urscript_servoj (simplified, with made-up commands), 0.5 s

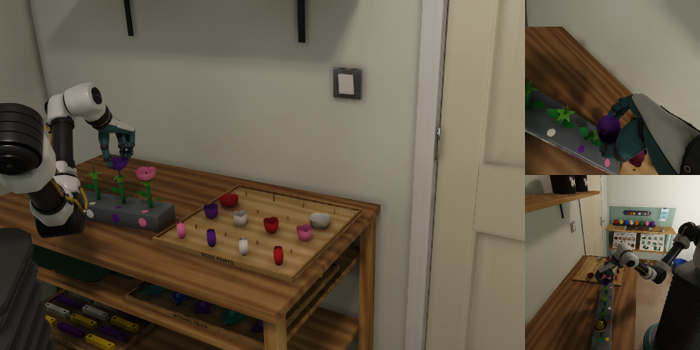R joints 38 0 96 -20 -101 24, 560 -291 183, 0 0 -100, 83 -56 0, 50, tips 14 14 124, 24 78 126, 6 79 125, -10 41 60, -21 40 55. Torso joints 380. Base. Camera -957 -462 693, 92 -14 -37, -17 -98 -5
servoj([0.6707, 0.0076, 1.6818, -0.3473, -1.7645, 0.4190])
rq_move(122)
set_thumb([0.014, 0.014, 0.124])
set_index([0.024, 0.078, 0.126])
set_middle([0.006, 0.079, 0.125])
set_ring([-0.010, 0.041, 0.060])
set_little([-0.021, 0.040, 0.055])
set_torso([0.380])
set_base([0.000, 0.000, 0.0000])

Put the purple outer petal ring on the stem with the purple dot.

servoj([0.6453, 0.0079, 1.6755, -0.3450, -1.7344, 0.4301])
rq_move(161)
set_thumb([0.014, 0.019, 0.124])
set_index([0.023, 0.077, 0.125])
set_middle([0.006, 0.076, 0.125])
set_ring([-0.010, 0.041, 0.059])
